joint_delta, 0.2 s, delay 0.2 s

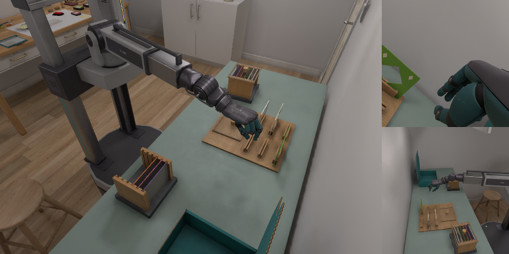R joints 14 89 142 18 -28 -27, 840 -156 165, 43 -11 -89, 90 2 44, 16, tips 15 32 122, 24 63 123, 6 63 123, -8 31 78, -18 32 71. Torso joints 624. Base. Camera 946 -758 747, -37 63 -69, 87 50 0

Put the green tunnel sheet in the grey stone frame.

R410541619305281698501t500500499i500500500m500501500r500500500l501500499 B500500500
